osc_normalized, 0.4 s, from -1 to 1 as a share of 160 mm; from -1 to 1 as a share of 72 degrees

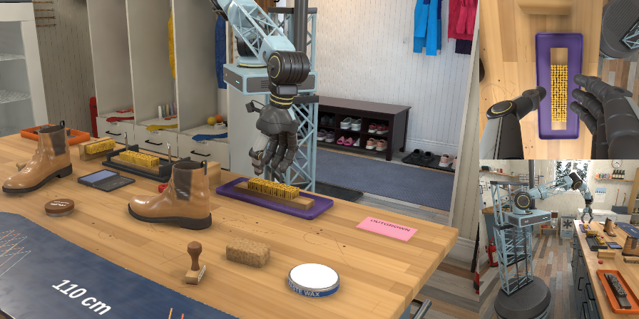R 255 799 102, 13 -18 -97, -81 -58 0, 48, tips 0 -37 175, 30 35 179, 0 35 178, -30 34 178. Base. Camera 648 2029 530, -23 -92 -31, -97 25 -1

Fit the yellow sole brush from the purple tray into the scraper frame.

[-0.044, 0.063, -0.014, -0.007, 0.008, 0.024, 0.37, 0.000, 0.000, 0.000, 0.000, 0.000, 0.000, 0.000, 0.000, 0.000, 0.000, 0.000, 0.000, 0.000, 0.000, 0.000]
